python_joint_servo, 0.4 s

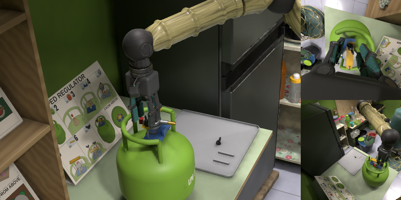R joints 133 14 63 83 133 84 -26, 740 74 356, 0 -1 -100, 99 -11 0, 45. Torso joints 492. Camera 131 1133 1167, 41 -74 -53, -89 -45 -7
arm.servo_j([2.319, 0.238, 1.102, 1.457, 2.318, 1.467, -0.458])
arm.gripper.move(0.045)
torso.move(0.492)

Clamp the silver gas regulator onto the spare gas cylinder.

arm.servo_j([2.231, 0.277, 1.237, 1.460, 2.211, 1.539, -1.163])
arm.gripper.move(0.007)
